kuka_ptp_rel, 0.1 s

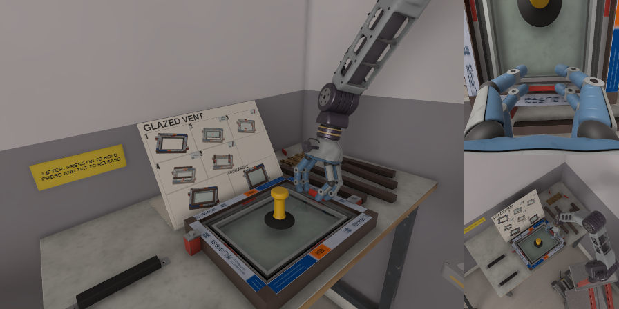R joints -28 33 118 34 33 -26, 660 296 61, -12 28 -95, 91 41 0, 43, tips 19 -30 147, 18 30 146, -18 31 146, -18 -31 147. Torso joints 445. Base. Camera 107 625 429, 91 -18 -37, -22 -97 -6

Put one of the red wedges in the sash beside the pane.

PTP_REL {A1 -0.04, A2 0.15, A3 0.01, A4 0.15, A5 -0.14, A6 -0.14}
GRIP(43.5)
